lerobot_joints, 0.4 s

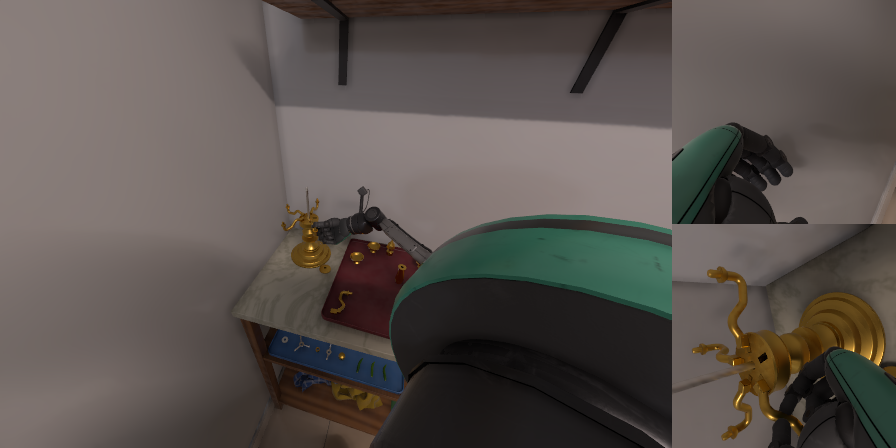R joints 3 45 11 79 93 -51 77, 542 -436 167, 63 78 0, 47 -37 -80, 0, tips 18 35 107, 19 54 108, 7 45 62, -10 43 56, -22 42 51. L joints -41 12 0 132 3 -55 6, 267 230 -13, -3 4 -100, -100 5 3, 39, tips 15 -20 124, 21 -74 125, 4 -74 126, -12 -75 122, -28 -76 109. Torso joints 376. Base. Head -46 34. Camera 70 -63 602, 57 -59 -57, -72 -70 1
{"right_j1.pos": 3.0, "right_j2.pos": 45.3, "right_j3.pos": 11.4, "right_j4.pos": 79.2, "right_j5.pos": 93.5, "right_j6.pos": -51.2, "right_j7.pos": 76.6, "right_grip.pos": 0, "right_thumb_x.pos": 18.0, "right_thumb_y.pos": 35.0, "right_thumb_z.pos": 106.6, "right_index_x.pos": 18.8, "right_index_y.pos": 53.8, "right_index_z.pos": 107.9, "right_middle_x.pos": 6.6, "right_middle_y.pos": 45.0, "right_middle_z.pos": 62.4, "right_ring_x.pos": -9.9, "right_ring_y.pos": 43.0, "right_ring_z.pos": 55.7, "right_little_x.pos": -21.9, "right_little_y.pos": 41.9, "right_little_z.pos": 51.2, "left_j1.pos": -41.2, "left_j2.pos": 11.7, "left_j3.pos": 0.3, "left_j4.pos": 132.1, "left_j5.pos": 2.9, "left_j6.pos": -54.6, "left_j7.pos": 6.2, "left_grip.pos": 41, "left_thumb_x.pos": 14.7, "left_thumb_y.pos": -19.7, "left_thumb_z.pos": 124.3, "left_index_x.pos": 21.0, "left_index_y.pos": -73.6, "left_index_z.pos": 125.4, "left_middle_x.pos": 4.1, "left_middle_y.pos": -73.6, "left_middle_z.pos": 125.5, "left_ring_x.pos": -12.4, "left_ring_y.pos": -74.6, "left_ring_z.pos": 121.7, "left_little_x.pos": -27.6, "left_little_y.pos": -76.5, "left_little_z.pos": 109.2, "t1.pos": 376.3, "forward.pos": 0.0, "left.pos": 0.0, "turn_left.pos": 0.0, "pan.pos": -45.8, "tilt.pos": 34.1}

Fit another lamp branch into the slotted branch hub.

{"right_j1.pos": -4.5, "right_j2.pos": 43.9, "right_j3.pos": 9.2, "right_j4.pos": 93.7, "right_j5.pos": 67.0, "right_j6.pos": -34.5, "right_j7.pos": 110.9, "right_grip.pos": 0, "right_thumb_x.pos": 18.7, "right_thumb_y.pos": 40.9, "right_thumb_z.pos": 103.3, "right_index_x.pos": 20.0, "right_index_y.pos": 48.5, "right_index_z.pos": 104.6, "right_middle_x.pos": 6.6, "right_middle_y.pos": 45.0, "right_middle_z.pos": 62.4, "right_ring_x.pos": -10.1, "right_ring_y.pos": 42.4, "right_ring_z.pos": 55.9, "right_little_x.pos": -21.2, "right_little_y.pos": 41.3, "right_little_z.pos": 51.4, "left_j1.pos": -41.1, "left_j2.pos": 11.8, "left_j3.pos": 0.2, "left_j4.pos": 132.1, "left_j5.pos": 2.9, "left_j6.pos": -54.7, "left_j7.pos": 6.2, "left_grip.pos": 41, "left_thumb_x.pos": 14.8, "left_thumb_y.pos": -19.3, "left_thumb_z.pos": 124.5, "left_index_x.pos": 20.9, "left_index_y.pos": -73.8, "left_index_z.pos": 125.5, "left_middle_x.pos": 4.1, "left_middle_y.pos": -73.7, "left_middle_z.pos": 125.2, "left_ring_x.pos": -12.5, "left_ring_y.pos": -75.0, "left_ring_z.pos": 121.7, "left_little_x.pos": -27.5, "left_little_y.pos": -76.6, "left_little_z.pos": 109.1, "t1.pos": 376.2, "forward.pos": 0.0, "left.pos": 0.0, "turn_left.pos": 0.0, "pan.pos": -45.7, "tilt.pos": 34.1}
